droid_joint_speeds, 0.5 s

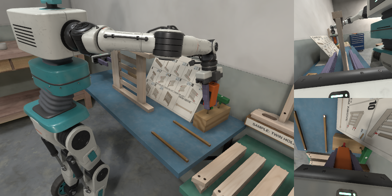R joints 109 81 -121 83 -99 81 -71, 395 -622 120, -6 -23 -97, 96 -27 1, 42. L joints 56 45 -85 72 -11 76 -116, 427 80 163, -24 -97 0, -97 24 0, 50. Torso joints 398. Base. Camera -364 -839 563, 69 54 -49, 62 -79 1

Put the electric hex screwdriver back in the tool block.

[0.00, 0.00, 0.00, 0.00, 0.00, 0.00, 0.00, 0.49, 0.00, 0.00, 0.00, 0.00, 0.00, 0.00, 0.00, 0.61, 0.000, 0.000, 0.000, 0.000]
